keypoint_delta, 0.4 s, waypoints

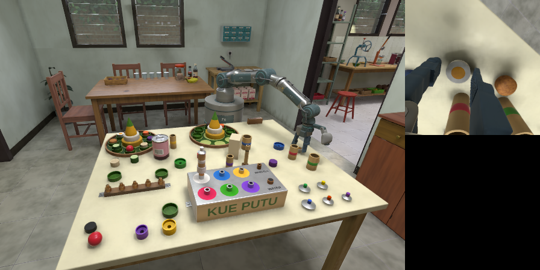R 631 662 1125, 3 100 -5, 50 -6 -87, 62. Base. Camera 694, 1 45 89, 100 -1 0

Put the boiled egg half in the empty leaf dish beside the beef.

R497504502511499486493501514 B500500500
